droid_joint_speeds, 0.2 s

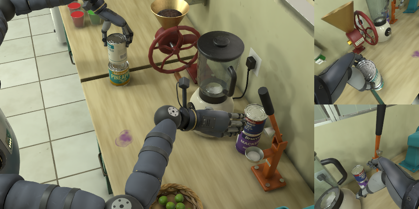R joints 89 33 -92 89 -155 58 -41, 749 -105 242, 63 53 -57, 70 -70 13, 96, tips 15 -9 124, 21 102 125, 4 102 125, -13 102 122, -28 100 104. L joints 85 78 -78 90 108 -63 -7, 538 407 195, -10 -24 -96, -94 34 1, 66, tips 15 -7 124, 21 -88 125, 3 -89 125, -13 -83 121, -27 -81 111. Torso joints 644. Camera 302 -777 1076, 23 66 -71, 95 -32 0

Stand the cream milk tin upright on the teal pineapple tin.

[0.00, 0.00, 0.00, -0.01, 0.00, -0.01, 0.00, 0.00, 0.000, 0.000, 0.000, 0.000, 0.000, 0.000, 0.000, 0.000, 0.000, 0.000, 0.000, 0.000, 0.000, 0.000, 0.000, -0.01, -0.02, 0.00, -0.04, 0.01, 0.00, -0.02, 0.46, 0.000, 0.000, 0.000, 0.000, 0.000, 0.000, 0.000, 0.000, 0.000, 0.000, 0.000, 0.000, 0.000, 0.000, 0.000, 0.000]
